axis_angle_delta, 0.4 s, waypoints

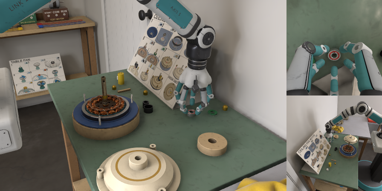R 707 42 33, -2 3 -100, 0 100 3, 49, tips 0 -33 147, 32 -10 147, 19 27 147, -19 26 146, -31 -10 146. Base. Camera 197 -640 511, 38 80 -46, 90 -43 -1

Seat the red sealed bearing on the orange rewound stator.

position: -0.1 0.2 -1.9; rotation: 0.34 -0.93 -0.11 0.2; gripper: 5.0; thumb: 0.0 -0.1 0.0; index: 0.0 0.0 0.0; middle: 0.0 0.0 0.0; ring: 0.0 0.0 0.0; little: 0.0 0.0 0.0
